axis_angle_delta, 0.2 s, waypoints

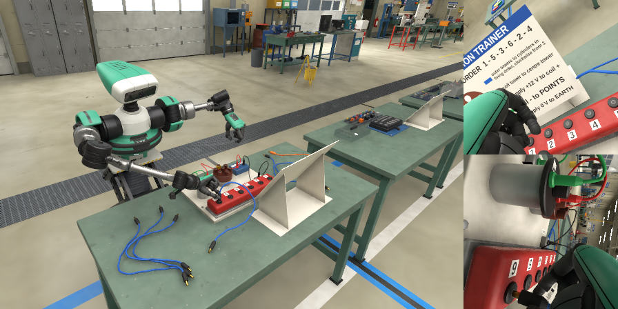R 576 155 117, 57 55 -61, -71 70 -3, 4, tips 15 33 125, 16 59 126, 6 45 64, -10 43 57, -22 41 52. L 465 327 291, 0 -1 -100, -99 -14 0, 10, tips 18 -29 107, 17 -65 108, 6 -43 74, -10 -41 66, -21 -39 60. Base. Camera 1424 -497 917, -67 57 -48, 63 77 4

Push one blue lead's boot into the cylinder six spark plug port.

right position: 0.0 0.0 -0.5; rotation: -0.74 0.65 0.16 0.2; gripper: 0.0; thumb: 0.3 1.5 -0.4; index: 0.3 -1.6 -0.6; middle: 0.0 0.0 -0.1; ring: -0.1 0.1 -0.1; little: 0.0 0.0 -0.1
left position: 0.1 0.0 0.0; gripper: 1.1; thumb: 0.0 0.0 0.0; index: 0.0 0.0 0.0; middle: -0.1 0.0 0.0; ring: 0.0 0.0 0.0; little: 0.0 0.0 0.0
base: 0.0 0.0 0.0
